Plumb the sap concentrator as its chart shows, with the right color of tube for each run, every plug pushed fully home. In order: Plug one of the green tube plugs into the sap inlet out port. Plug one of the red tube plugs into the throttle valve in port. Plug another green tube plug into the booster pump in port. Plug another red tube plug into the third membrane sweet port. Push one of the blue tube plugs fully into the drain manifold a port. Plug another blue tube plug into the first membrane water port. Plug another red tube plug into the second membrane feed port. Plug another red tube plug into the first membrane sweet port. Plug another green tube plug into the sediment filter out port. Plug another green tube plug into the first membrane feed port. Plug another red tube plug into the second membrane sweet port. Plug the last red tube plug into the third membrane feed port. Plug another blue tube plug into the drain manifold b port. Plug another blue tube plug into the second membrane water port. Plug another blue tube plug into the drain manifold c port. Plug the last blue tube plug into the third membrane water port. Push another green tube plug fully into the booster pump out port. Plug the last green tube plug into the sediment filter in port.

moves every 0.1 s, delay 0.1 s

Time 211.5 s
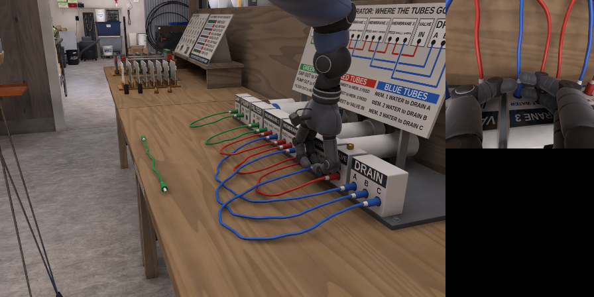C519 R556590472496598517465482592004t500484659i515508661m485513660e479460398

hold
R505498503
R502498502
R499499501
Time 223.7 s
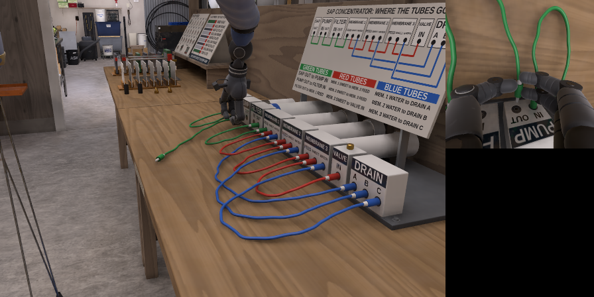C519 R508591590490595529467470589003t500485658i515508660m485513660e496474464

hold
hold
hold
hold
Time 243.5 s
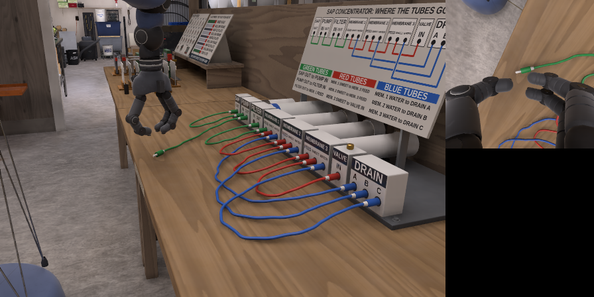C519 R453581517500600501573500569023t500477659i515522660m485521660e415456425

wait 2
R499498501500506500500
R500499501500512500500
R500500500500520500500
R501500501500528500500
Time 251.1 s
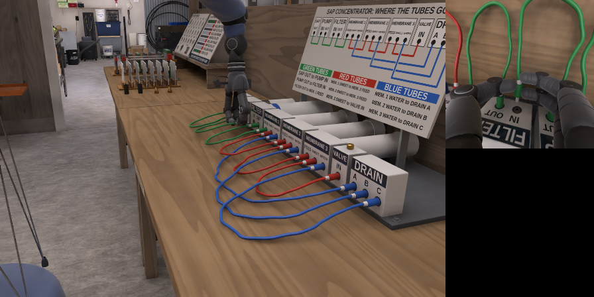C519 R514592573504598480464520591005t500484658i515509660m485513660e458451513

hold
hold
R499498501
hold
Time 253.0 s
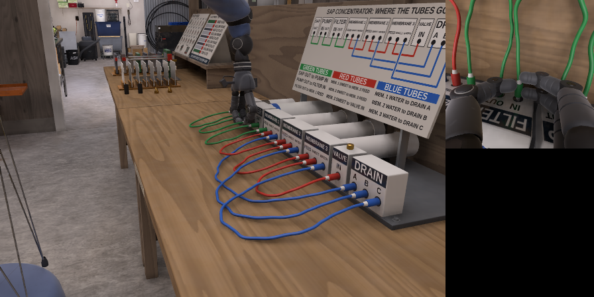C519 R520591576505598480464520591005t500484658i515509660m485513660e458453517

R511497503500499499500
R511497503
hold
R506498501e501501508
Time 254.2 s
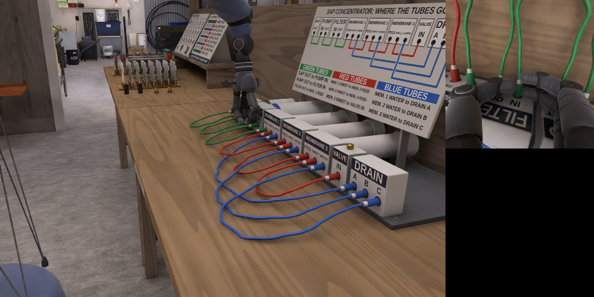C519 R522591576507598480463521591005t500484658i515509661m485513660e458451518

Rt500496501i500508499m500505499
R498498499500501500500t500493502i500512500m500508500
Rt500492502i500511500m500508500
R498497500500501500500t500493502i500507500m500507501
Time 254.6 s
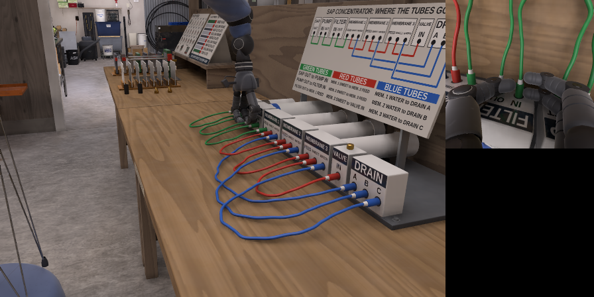C519 R521591576507598480464521591017t500479658i515520660m485519659e458451517

R494490501500500501500t500494501i500502500m500506501
R488480500502499501500
R479470495508499502500t500500499m500501500
R471463488513499504500t500502499m500498500
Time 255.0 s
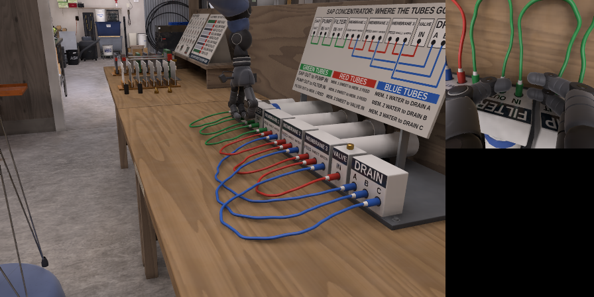C519 R517584575505599486464515592026t500474659i515522660m485524660e457447507

R463458483513500505500t500503500e486484435
R458455483510500504500t500502500
R455454485505500503500
R453455487
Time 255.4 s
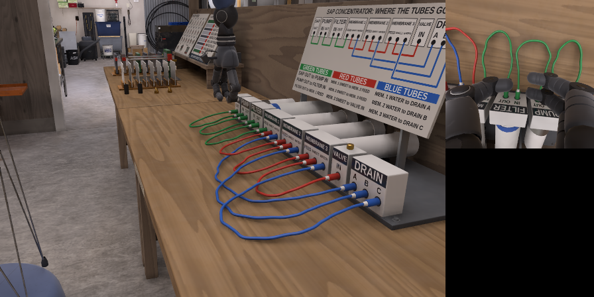C519 R499565568501600500463500593023t500477659i515522660m485522660e449439479

R455457488e486487468
R458461488e486486471
R468469490
R479480493
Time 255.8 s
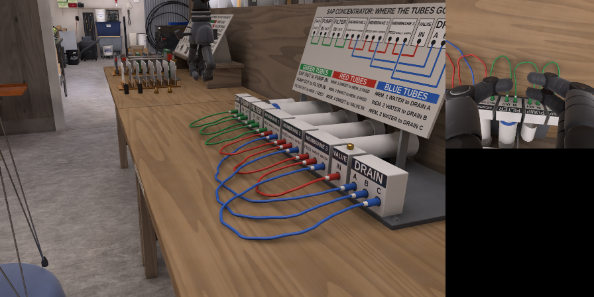C519 R482549563501600501463500593023t500477659i515522660m485522660e443434466

R490490497
hold
hold
R498498501
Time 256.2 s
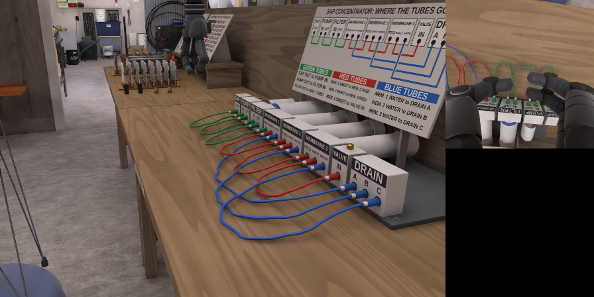C519 R480547562500600500463500593023t500477659i515522660m485522660e442433465

hold
hold
R497498500
R497498501
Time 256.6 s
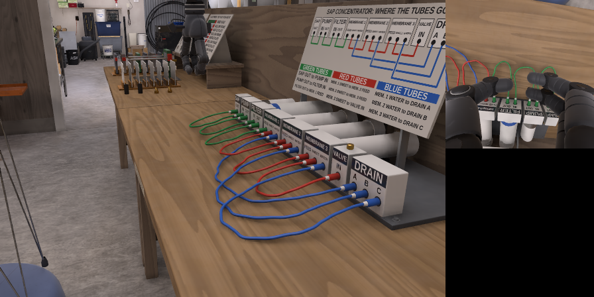C519 R480546562500600500463500593023t500477659i515522660m485522660e442433464

hold
hold
hold
hold
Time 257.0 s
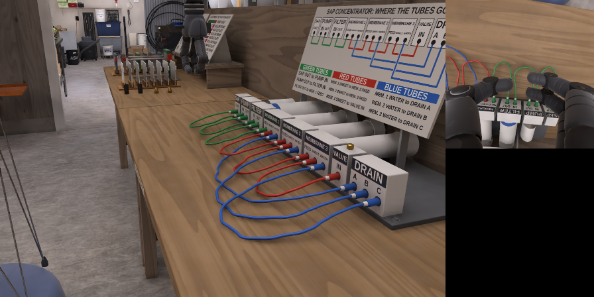C519 R480546562500600500463500593023t500477659i515522660m485522660e442433465

hold
hold
hold
hold
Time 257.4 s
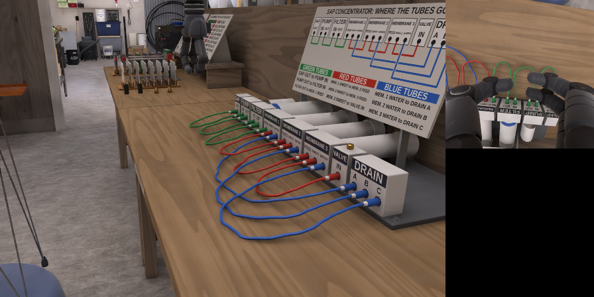C519 R480546562500600500463500593023t500477659i515522660m485522660e442433465

hold
hold
hold
hold
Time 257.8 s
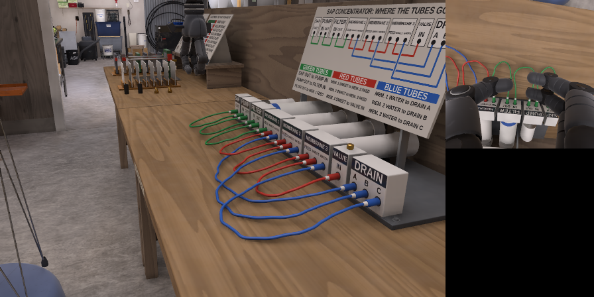C519 R480546562500600500463500593023t500477659i515522660m485522660e442433465

done
